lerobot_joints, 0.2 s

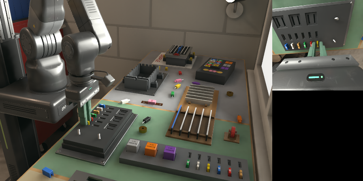R joints 24 32 117 0 31 -23, 337 -194 51, 0 0 -100, -1 -100 0, 13. Torso joints 419. Base. Camera 697 -773 466, -29 85 -43, 95 33 0
{"j1.pos": 23.8, "j2.pos": 32.5, "j3.pos": 116.6, "j4.pos": -0.3, "j5.pos": 30.9, "j6.pos": -23.0, "grip.pos": 12, "t1.pos": 419.4, "forward.pos": 0.0, "left.pos": 0.0, "turn_left.pos": 0.0}

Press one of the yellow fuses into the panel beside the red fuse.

{"j1.pos": 23.8, "j2.pos": 32.1, "j3.pos": 116.4, "j4.pos": -0.3, "j5.pos": 31.5, "j6.pos": -23.1, "grip.pos": 17, "t1.pos": 419.5, "forward.pos": -0.1, "left.pos": 0.0, "turn_left.pos": 0.0}
